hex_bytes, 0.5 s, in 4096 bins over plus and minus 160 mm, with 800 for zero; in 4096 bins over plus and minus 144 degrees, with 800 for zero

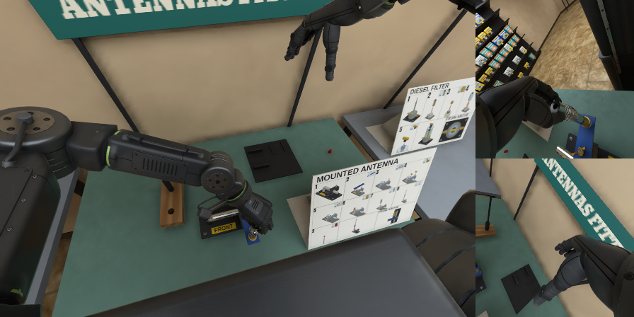R 140 191 361, -1 100 0, -63 0 78, 81, tips 13 -10 103, 18 89 104, 3 90 105, -11 90 102, -24 88 86. L 47 495 133, 5 100 -2, -87 5 49, 13, tips 13 -26 104, 20 -53 105, 5 -51 105, -8 -36 47, -18 -35 43. Base. Head -14 55. Camera 710, 0 82 57, 100 0 0

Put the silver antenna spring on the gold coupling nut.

7FF80780280080080000081A80C80680080D7F98008008008008008008008008007FF809800800803801FFF800800800800800800800800800800800800800800800800800800800800
